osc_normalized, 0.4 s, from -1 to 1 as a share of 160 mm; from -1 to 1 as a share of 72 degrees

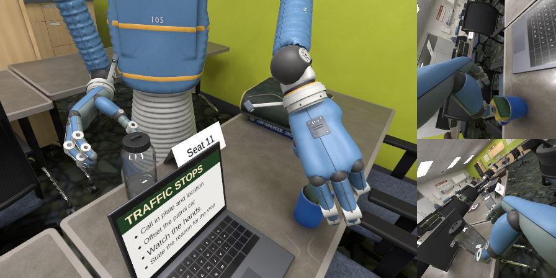R 750 -86 127, 64 64 -42, 71 -71 0, 120, tips 26 1 198, 37 147 200, 7 147 199, -22 149 194. L 977 450 147, 4 53 -85, -100 9 1, 78, tips 26 -23 198, 42 -127 200, 12 -127 200, -18 -65 106. Camera 1342 104 559, -82 11 -57, 9 99 7

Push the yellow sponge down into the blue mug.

[0.000, -0.001, 0.000, 0.000, 0.000, 0.000, -0.57, 0.000, 0.000, 0.000, 0.000, 0.000, 0.000, 0.000, 0.000, 0.000, 0.000, 0.000, 0.000, -0.003, -0.004, -0.113, 0.000, 0.000, 0.000, -0.02, 0.000, 0.000, 0.000, 0.000, 0.000, 0.000, 0.000, 0.000, 0.000, 0.000, 0.000, 0.000]
